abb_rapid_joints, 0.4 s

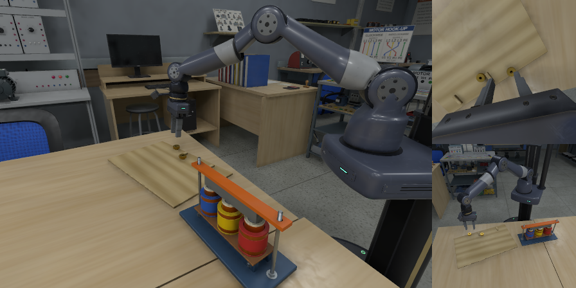R joints 21 69 41 6 65 129, 679 -216 851, 12 6 -99, 46 -89 0, 44. Torso joints 504. Base. Camera 540 636 1160, -2 -92 -39, -100 2 1
MoveAbsJ [21.2,69.2,40.9,6.4,65.0,129.3], vmax, fine, tool0;
g_MoveTo 44.1;
Set_torso [503.9];
Set_base [0.0,0.0,0.0];

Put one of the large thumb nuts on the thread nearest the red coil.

MoveAbsJ [20.6,77.6,27.8,0.1,74.5,126.9], vmax, fine, tool0;
